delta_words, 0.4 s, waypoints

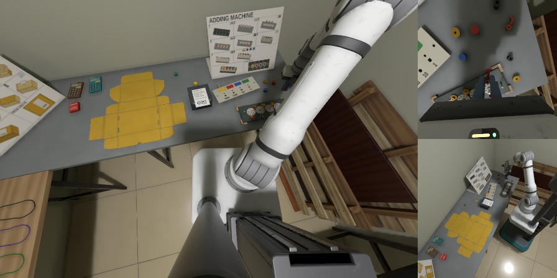R 410 602 530, 0 100 0, 98 0 -19, 11. Base. Camera 696, 0 93 36, 100 0 0

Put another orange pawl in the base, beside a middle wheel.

R left 46 near 77 cw 35 close 11 B500500500
